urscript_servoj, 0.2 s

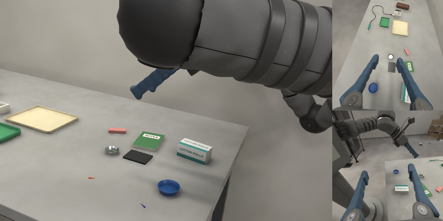R joints 35 14 -5 114 -121 124 -84, 424 -43 282, -18 94 -28, 97 22 11, 124. L joints 101 49 -96 130 -164 112 58, 554 221 226, 68 18 -71, 24 -97 -1, 56. Camera 98 759 436, 55 -76 -35, -79 -61 9
servoj([0.6031, 0.2490, -0.0788, 1.9973, -2.1189, 2.1589, -1.4581]) # right
rq_move(0) # right
servoj([1.7636, 0.8625, -1.6688, 2.2739, -2.8618, 1.9556, 1.0119]) # left
rq_move(139) # left

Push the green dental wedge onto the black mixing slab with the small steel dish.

servoj([0.6021, 0.2486, -0.0778, 1.9977, -2.1188, 2.1583, -1.4580]) # right
servoj([1.7718, 0.6259, -1.8931, 2.0420, -2.8951, 1.9362, 1.3214]) # left
